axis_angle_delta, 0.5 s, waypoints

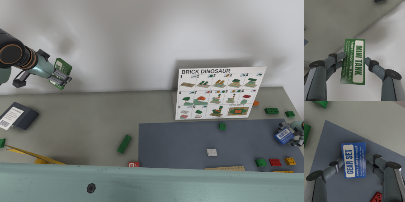R 379 -695 27, 6 -10 -99, -86 -51 0, 50, tips 0 -34 145, 12 33 146, -12 33 146. L 467 357 379, 43 10 -90, 49 81 32, 47, tips 0 33 145, 12 -29 146, -12 -34 146. Base. Head 2 60. Camera 120 1 802, 50 2 -87, 3 -100 0

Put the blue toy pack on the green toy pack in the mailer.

right position: -0.1 -0.1 11.5; gripper: 3.6; thumb: 0.0 1.0 -0.2; index: 0.0 -0.9 -0.2; middle: 0.0 -0.9 -0.2
left position: 0.0 0.0 0.0; rotation: 0.98 -0.19 0.00 0.1; gripper: 3.3; thumb: 0.0 -1.0 -0.2; index: 0.0 0.7 -0.2; middle: 0.0 1.2 -0.3
base: 0.0 0.0 0.0
